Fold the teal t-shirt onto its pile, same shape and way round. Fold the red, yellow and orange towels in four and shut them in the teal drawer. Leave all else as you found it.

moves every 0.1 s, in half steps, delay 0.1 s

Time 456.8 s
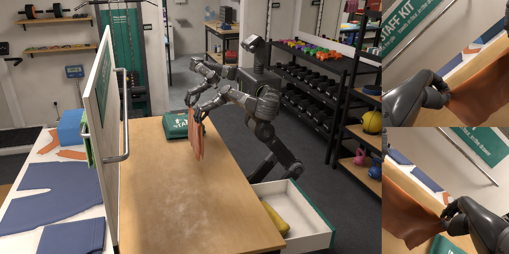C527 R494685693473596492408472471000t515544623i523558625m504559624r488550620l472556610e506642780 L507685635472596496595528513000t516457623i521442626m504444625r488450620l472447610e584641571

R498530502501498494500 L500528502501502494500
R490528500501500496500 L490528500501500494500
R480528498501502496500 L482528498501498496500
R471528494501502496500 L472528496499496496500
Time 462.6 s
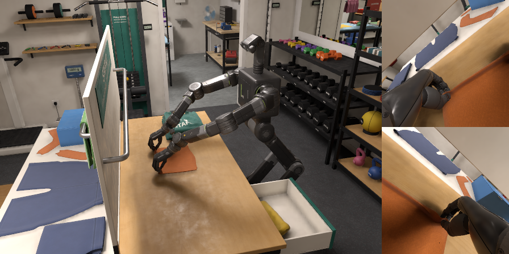C527 R434753680486599497403486479000t514544622i521559625m504559624r488554621l472558610e504680749 L447753621487599497597514521000t515457623i520442626m504443625r488447621l472444610e541671600

Rt501473502i500516500m500513501 L502496502t499526502i500483500m500485501
Rt500484501i500509500m500506500l501508499 Lt499515501i500491500m500493500l501490499
Rt500491500i500502500 Li500498500r500497500
Lr500499500
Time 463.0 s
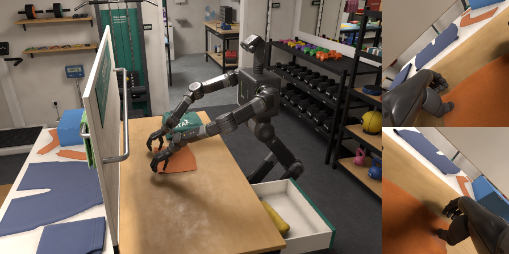C527 R434753680486599497403486479041t515520624i521575625m504575625r488574622l472574609e504680749 L446753621487599497597514522041t515481625i521425625m504426626r488426622l472427610e541671600

Rl500501500
hold
hold
R502496502t500499501 L502496502
hold
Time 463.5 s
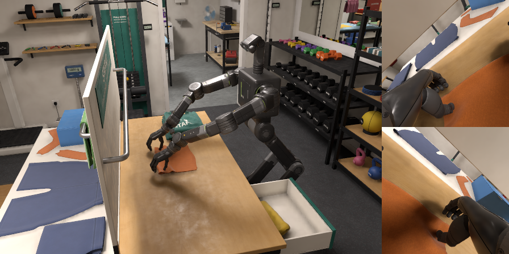C527 R434753680486599497403486479043t515517624i521574625m504575625r488574622l472577609e504680749 L446753621487599497597514522041t515482625i521426626m504425625r488425622l473423609e541671600

R502494502t500500501 L502494500t500500499
R502494500 L502494500
R502494500t500501500 L500492500t500499500
R502494500
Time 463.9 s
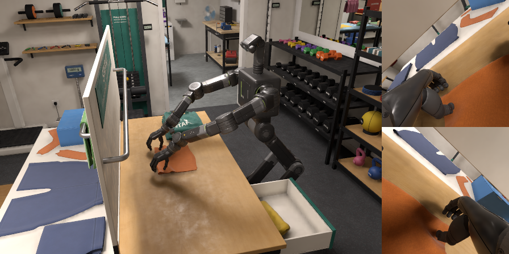C527 R434752680486599497403486479043t515517625i521574625m504575625r488574622l472577609e504680749 L446752621487599497597514522041t515481624i521426626m504425625r488425622l473423609e541671600

R500494502t500501500 L500494502
R500494502t500501499 L502494502
hold
Rt500501500
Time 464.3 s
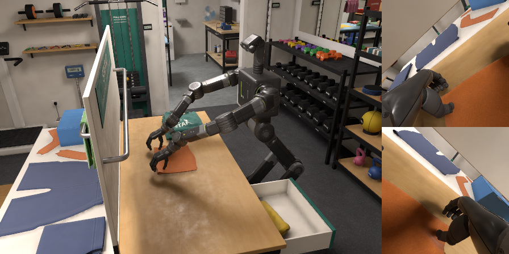C527 R433751680486599497403486479041t515519624i521574625m504575625r488574622l472577609e504679749 L446751621487599497597514522040t515481624i521426626m504425625r488425622l473423609e541670600

R502496502
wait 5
R502496500
hold
hold
hold
R504480501t500494500i500506500m500506500r500506500l500505500 L502476502t500505500i500495500m500495500r500494500l500495500
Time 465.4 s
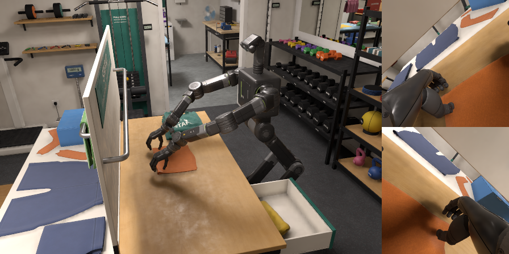C527 R433751680486599497403486479041t515519625i521574625m504575625r488574622l472577609e504679749 L446751621487599497597514522040t515481624i521426626m504425625r488425622l473423609e541670600

R504460501t500493500i500507500m500507500r500508500l501505500 L504454503t500508500i500492500m500493500r500492500l500493500
R504446503l501505500e491468512 L504440501t500507500i500493500l500493500e502460488
R505444503l500504500e491464512 L506438501500502500500r500497500
R505446503500494498500m500501500 L504444503496508499500
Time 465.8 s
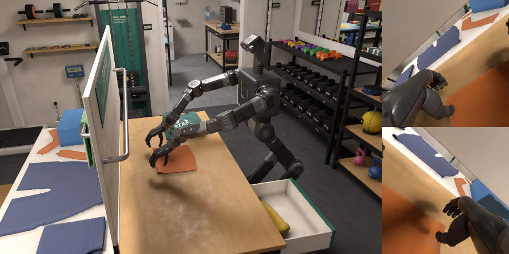C527 R434745679486599497403486479053t515513625i521581625m504581625r488581622l473582609e503675752 L446744621486599497597514522053t515487624i521419626m504419625r488418622l472417609e542666597

R507450504500488498500t500499500 L504450503494516499500
R511450506500482498500 L505456503495524497500
R515450507500478498500 L505458505493528496500
R520452510501474496500 L505458507492528498500
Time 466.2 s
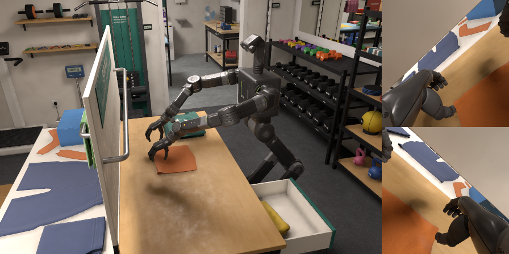C527 R435734680487599497405487471055t515512625i521581625m504582625r488582622l472585609e502669757 L447734621487599496599513511055t515488624i521418626m504419625r487418622l472415609e544658595

R526456512501474496500 L504462509492528498500
R530460514500476498500 L504468509492526498500
R532466513500478498500e501474533 L502474509492526498500
R532474515501478496500 L505482507495524497500
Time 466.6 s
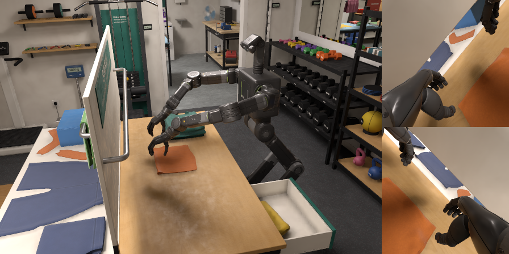C527 R440725682490599495412489454055t515512625i521581625m504582625r488582622l472585609e501663765 L447726623487599492599512490055t515488624i521418626m504419625r487418622l472415609e545653593

R532480515501480496500 L503486507495522497500
R530488512500484498500 L503490507494518499500
R525490509500488498500 L503494507496514499500
R517494508500492498500 L503496505498508500500e495496505
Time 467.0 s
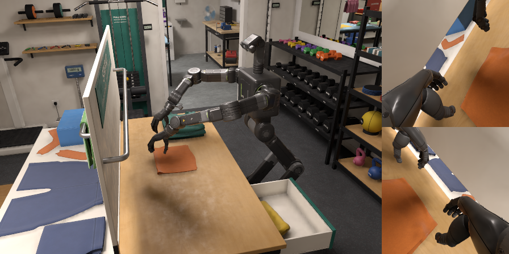C527 R446721685492600495419490442055t515512625i521581625m504582625r488582622l472585609e502660772 L448723624488599490596509474055t515488624i521418626m504419625r487418622l472415609e545651593

hold
hold
hold
R513500497502494500500 L503498505498506500500
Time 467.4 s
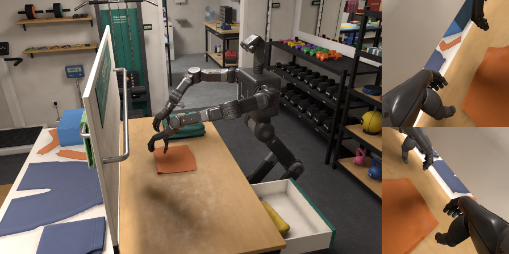C527 R448721685493600495421491439055t515512625i521581625m504582625r488582622l472585609e503659774 L448723624488599489595509470055t515488624i521418626m504419625r487418622l472415609e545651594

R524500493502486500500 L502498511498512502500
R530500492502482500500 L501498513496514501500
R535500491502480500500 L501500515496516501500
R540502486502476500500 L500502518496518501500
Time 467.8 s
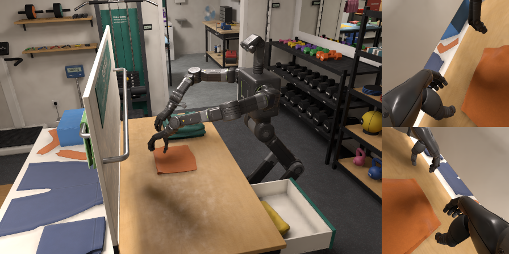C527 R452721684493600495426492433055t515512625i521581625m504582625r488582622l472585609e503659775 L447723625486598489593509464055t515488624i521418626m504419625r487418622l472415609e545651594

R542504484502474500500e500494500 L500504518495520503500
R544506483502472500500 L500504520493522503500
R545508479504470501500 L501506523493524503500
R548510477504468501500 L501508527493526503500
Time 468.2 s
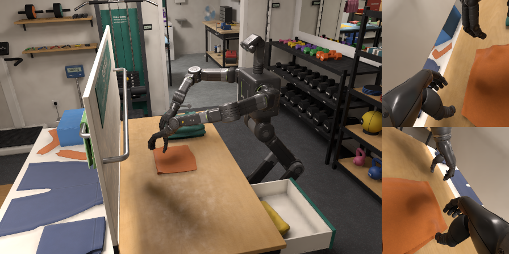C527 R460722681494600496440493421055t515512625i521581625m504582625r488582622l472585609e503659775 L447724629483598487586508450055t515488624i521418626m504419625r487418622l472415609e544654595

R548512475502468500500 L499510526495526503500
R548514475502466500500 L498512528493526503500
R546516475504466501500 L498514530493526503500
R547518471504466501500 L497516532493528503500
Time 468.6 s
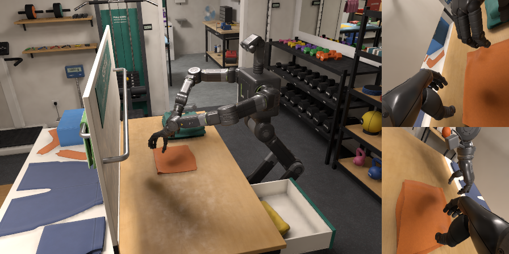C527 R470725676494600497460495408055t515512625i521581625m504582625r488582622l472585609e502660773 L446727634479597486575507434055t515488624i521418626m504419625r487418622l472415609e542659596

R545520471504466501500 L497518532493528503500
R546524467504466501500e496514469 L497522536495528503500
R549528463502466502500e496516462 L496526540495526505500
R545532462502468502500 L496534540495526505500
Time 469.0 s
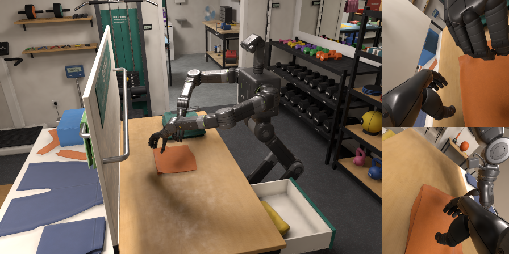C527 R479730669494600498485497401055t515512625i521581625m504582625r488582622l472585609e502663768 L445731641474596487560505420055t515488624i521418626m504419625r487418622l472415609e540665601

R540538465504470503500 L495538536495524505500
R533540470502472502500 L496540530497522504500
R525542477502474502500 L500540520497520504500
R517544485502480502500 L502542511497514504500
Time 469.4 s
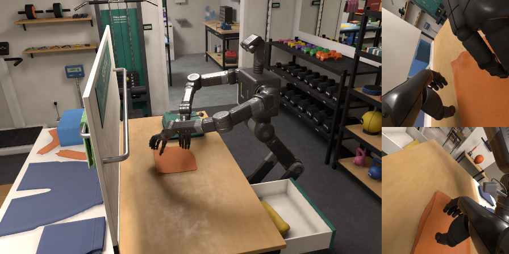C527 R487738662492600498507499400055t515512625i521581625m504582625r488582622l472585609e502669760 L443739649469595489545504411055t515488624i521418626m504419625r487418622l472415609e537674607

R510546490502486502500 L501542504498508502500e495526525
R504546493 L502540502
R503544496 L502536500
R504528501 L504524503
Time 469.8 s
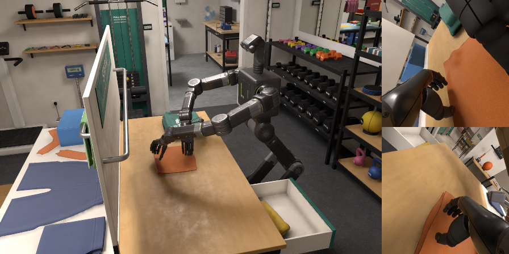C527 R489748659491600499518500402055t515512625i521581625m504582625r488582622l472585609e503676755 L443748650468594490538503408055t515488624i521418626m504419625r487418622l472415609e536680612

R502508502
L502496500
hold
hold
R500500500 L502500500
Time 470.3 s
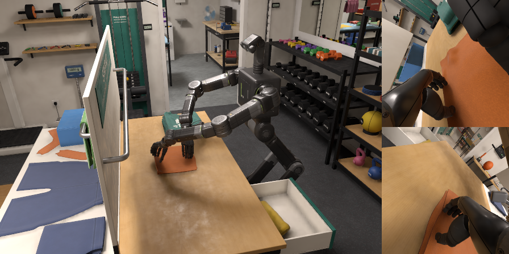C527 R490752659491600499518500402055t515512625i521581625m504582625r488582622l472585609e504678754 L443752650468594490538503408055t515488624i521418626m504419625r487418622l472415609e536682613

R500504500 L502504502
R500508500 L502508502
R500508502 L502508502
R500508502 L504508503
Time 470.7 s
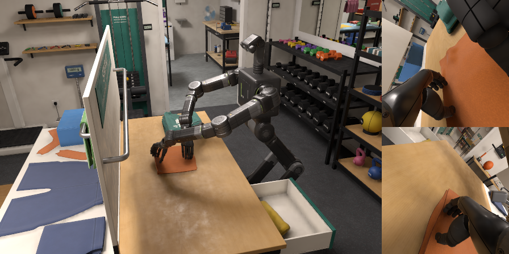C527 R489753659491600499518500402055t515512625i521581625m504582625r488582622l472585609e504679754 L443753650467594490538503408055t515488624i521418626m504419625r487418622l472415609e536683614

R500508500 L504508501
Lm500499500
R500504502t499500500i500501501
Lt501500500
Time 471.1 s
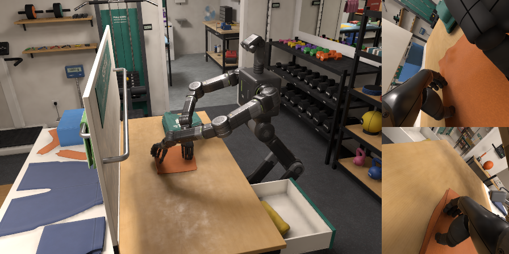C527 R489754658491600499518500402055t516512625i521581625m504582625r488582622l472585609e504680753 L443754650467594490538504408056t514488624i521418626m504418625r487418622l472415609e536684615

Lm501500500
Ri499502500
Rt499505500i500495500m500495501r500495500l500494500 Lt501495500i500505500m500505500r500505500l500506500
hold
Rm500495500r500495500 Lr500505500l500506500
Rt500504500i500494500m500494500r500495500l500495500 Lt500495500i500505500m500504501r500505500l500506500
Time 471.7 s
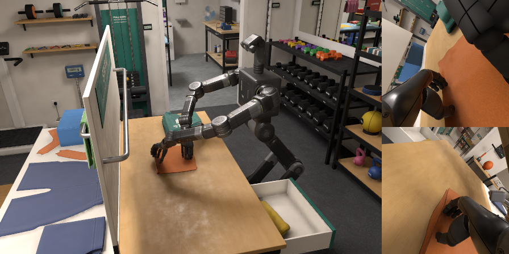C527 R489754658491600498518500402050t515514625i521578626m504578626r488578622l472579609e504680753 L443754650467594490538504408049t515486624i521421626m504423625r488422622l472421609e536684615

Rt500505500i500494500m500494500r500495500l500494500 Li500505500m500504501r500505500l500506500
Ri500494500m500494500r500494500 Li500506500m500504501r500505500l500506500
Rt500505500i500493500m500494500r500494500l500495500 Lt501495500i501506500m500505500r500505500l500505500
Rt500505500i500493500m500494500r500494500l500495500 Li501506500m500506500r500505500l500505500
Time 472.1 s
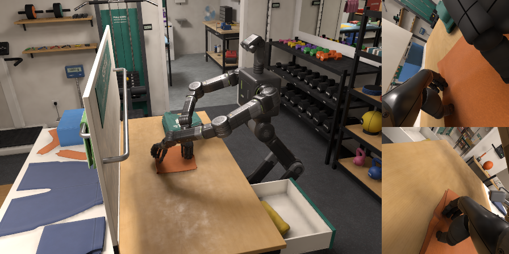C527 R489754658491600498518500402042t515516625i521573626m504572626r488572622l472573609e504680754 L443754650467594490538504408042t514483624i520424626m504427626r488428622l472428609e536684615

Rt500506500i500493500m500494500r500494500l500495500 Lt501495500i501507500m500506500r500505500l500505500
Rt500506499i500492499m500493499r500494500l500495500 Lt501495500i500507500m500506500r500505500l500505500
Rt501507499i500492499m500493499r500494500l500495500 Lt501495500i500507500m500506500r500505500l500505500
Rt501507500i500493500m500494500r500494500l500495500 Lt501494500i500508500m500506500r500505500l500505500
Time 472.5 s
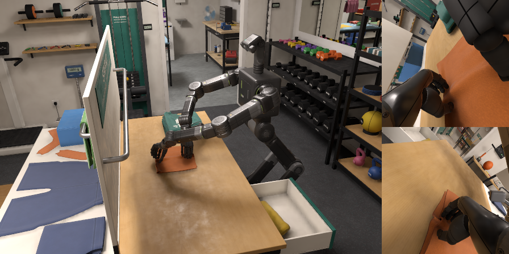C527 R489754658491600498518500402030t514521624i521564626m504565626r488564622l472567609e504680754 L443754650467594490538504408032t514479625i521430626m504434626r488434622l472434609e536684615

Ri500495500m500495500r500494500l500495500 Lt501494500i500508500m500506500r500505500l500505500
Rt500505500i500494500m500495500r500494499l500495500 Lt500494500i500509499m500506499r500505500l500505500
Rt500507500i500493500m500494500r500494499l501495500 Lt500493500i500509499m500507500r500505500l501505500
Rt501508500i500493500m500494500r500494500l501495500 Lt500493500i500509499m500506500r500505500l501505500
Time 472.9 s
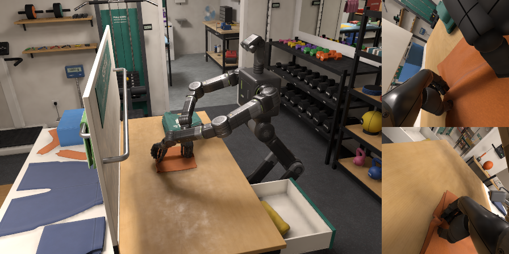C527 R489754658491600498518500402020t514524625i521559626m504559626r488557622l472561609e504680754 L443754651467594490538504408020t514474625i521437626m504441626r488440622l472440609e536684615

Rt501508499i500492499m500494499l500495500 Lt501492499i500508499m500506499r500506500l500505500
Rt501510499i500491498m500493499r500495500l500495500 Lt501491499i500503499m501507499r500506500l500505500
Rt501505499i500495498m500494499r500494500l500495500 Lt501496499m501507499r500506500l500505500
Ri499497499m500494500l500495500 Lt501496499m500507499r500506500l500505500
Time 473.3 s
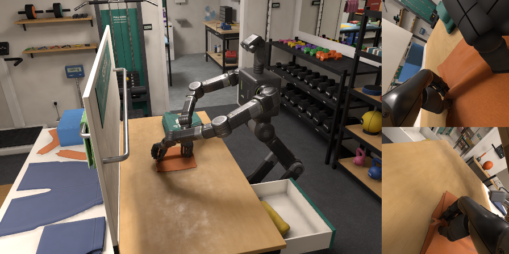C527 R489754658491600498518500402010t514528625i522554627m504552626r488551622l472555609e504680754 L443754650467594490538504408013t514471625i521441626m504445627r487447622l472446609e536684615

Rt501511498i499493498m500498499l500495500 Lt502489497i500506498m500504497l500503500
Rt502525493i498486495m501495497 Lt503475493i500513496m500506496
Rt504537485i498479491m501492494 Lt505464485i499519492m501509494
Rt505540482i498477489m501489494 Lt506464483i499519492m501511494
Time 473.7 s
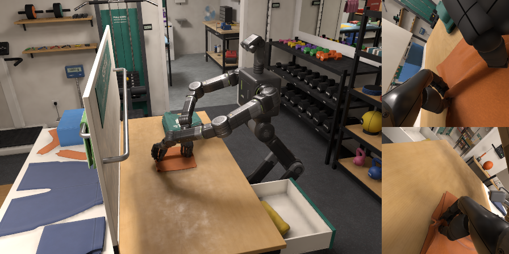C527 R489754658491600498518500402007t514530625i521552626m504551626r488547622l472549609e504680753 L443754650467594490538503408007t513466624i521444625m504446626r487452622l472450609e536684615

Lt506466484i499519492m501512494
hold
Rt506538482i498477489 Lt506466484i498519492m501513494r500501500l500501500
Rm503488494 Lt505465483m502513494
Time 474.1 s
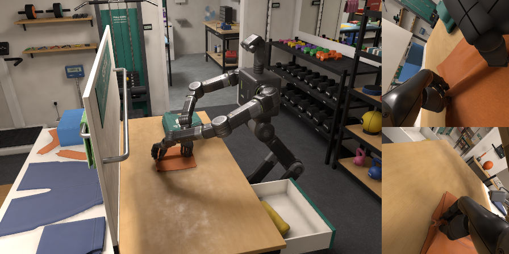C527 R489754658491600498518500402004t514532625i520551626m502551625r488547622l472549609e504680753 L443754650467594490538504408004t515464624i523445625m503447626r487452622l472450609e536684615

Li497519491
Li498520491
hold
hold
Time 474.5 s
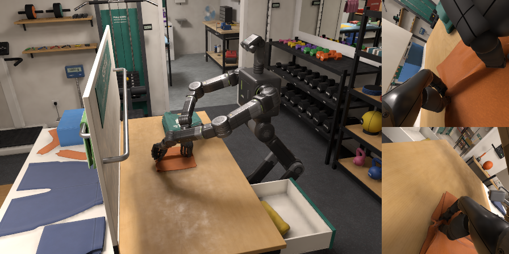C527 R488754658491600498518500402004t515532625i522550626m509551626r488547622l472549609e504680753 L443754650467594490538503408003t514464624i518445625m504448626r487453622l472451609e536684615

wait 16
R505498503 L504496501
R505488503 L504486501
R504478503e495482503 L502476500
R504470501e494476501 L502468500
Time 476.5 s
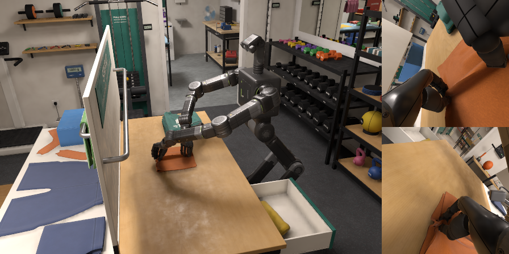C527 R488753658491600499518500402004t515532625i522550626m508551626r488547622l472549609e504680754 L443753650467594490538503408003t515464624i520445625m504447626r487453622l472451609e536683614

R504464501 L502462500
R504462503 L502460500
R502462502 L502462500
R502466500 L502466500
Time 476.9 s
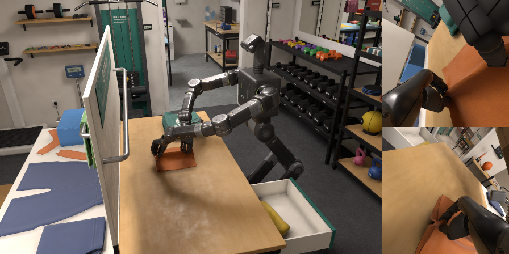C527 R489746659491600499518500402004t515532625i522550626m508551626r488548622l472549609e503675755 L443746650468594490538503408003t515464624i520445625m504447626r487453622l472451609e536679611

R502470500 L502470500
R502476500 L502474502e496482497
R504486503 L502484502e496486501
hold
